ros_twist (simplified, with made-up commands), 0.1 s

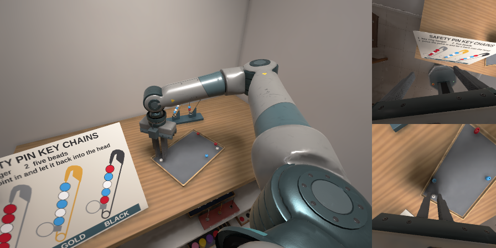R 530 -371 863, 0 0 -100, -93 -38 0, 21. L 514 94 1172, 0 0 -100, 0 -100 0, 128. Base. Head -48 37. Camera 114 -66 1402, 54 -59 -60, -74 -67 0

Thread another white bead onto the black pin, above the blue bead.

right_twist: {linear: {x: 0.000, y: 0.001, z: -0.004}, angular: {x: 0.00, y: 0.00, z: 0.00}}
right_gripper: {position: 0.021}
left_twist: {linear: {x: 0.000, y: 0.000, z: 0.000}, angular: {x: 0.00, y: 0.00, z: 0.00}}
left_gripper: {position: 0.128}
cmd_vel: {linear: {x: 0.000, y: 0.000}, angular: {z: 0.00}}
head: {pan: 0.00, tilt: 0.00}
